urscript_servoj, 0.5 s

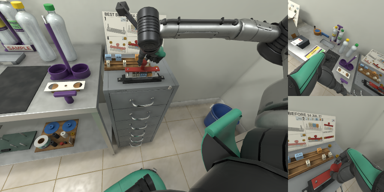R joints 129 65 -112 130 58 -99 138, 502 -277 960, 37 8 -93, 33 -94 5, 15, tips 16 25 124, 16 64 126, 7 45 62, -10 43 56, -22 42 51. L joints 105 63 -48 112 93 -89 95, 491 172 1191, 11 -72 -68, -88 -38 27, 96, tips 15 12 123, 21 -106 124, 4 -106 125, -13 -107 122, -28 -104 102. Torso joints 183. Base. Head -31 40. Camera 159 -44 1223, 51 -39 -76, -50 -86 10
servoj([2.2537, 1.1339, -1.9601, 2.2659, 1.0085, -1.7293, 2.4142]) # right
rq_move(216) # right
set_thumb([0.016, 0.025, 0.124]) # right
set_index([0.016, 0.064, 0.126]) # right
set_middle([0.007, 0.045, 0.062]) # right
set_ring([-0.010, 0.043, 0.056]) # right
set_little([-0.022, 0.042, 0.051]) # right
servoj([1.8251, 1.1057, -0.8336, 1.9585, 1.6158, -1.5482, 1.6630]) # left
rq_move(0) # left
set_thumb([0.015, 0.012, 0.123]) # left
set_index([0.021, -0.106, 0.124]) # left
set_middle([0.004, -0.106, 0.125]) # left
set_ring([-0.013, -0.107, 0.122]) # left
set_little([-0.028, -0.104, 0.102]) # left
set_torso([0.183])
set_base([0.000, 0.000, 0.0000])
set_head([-0.5411, 0.6976])

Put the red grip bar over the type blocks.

servoj([2.2265, 1.1342, -1.9728, 2.2681, 0.9793, -1.7141, 2.4315]) # right
rq_move(255) # right
set_thumb([0.017, 0.042, 0.120]) # right
set_index([0.018, 0.048, 0.121]) # right
set_middle([0.007, 0.045, 0.063]) # right
set_ring([-0.010, 0.044, 0.055]) # right
set_little([-0.021, 0.042, 0.051]) # right
set_base([0.000, 0.000, 0.0002])
set_head([-0.5397, 0.6971])
